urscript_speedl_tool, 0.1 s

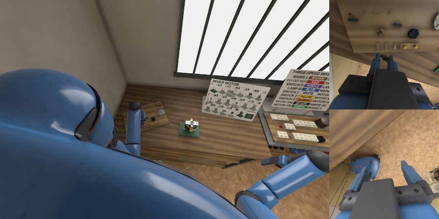R 592 720 76, 0 100 0, 87 0 -50, 94. L -179 817 389, -1 100 0, 99 1 10, 24. Base. Head 30 58. Camera 922, 0 85 53, 100 0 0

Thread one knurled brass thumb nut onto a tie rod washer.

speedl(in_tool([0.000, 0.000, 0.000, 0.00, 0.00, 0.00]), a=5) # right
rq_move(0) # right
speedl(in_tool([-0.067, 0.185, -0.054, 0.00, 0.01, -0.73]), a=5) # left
rq_move(255) # left
set_base([0.000, 0.000, 0.00])
set_head([0.00, 0.00])
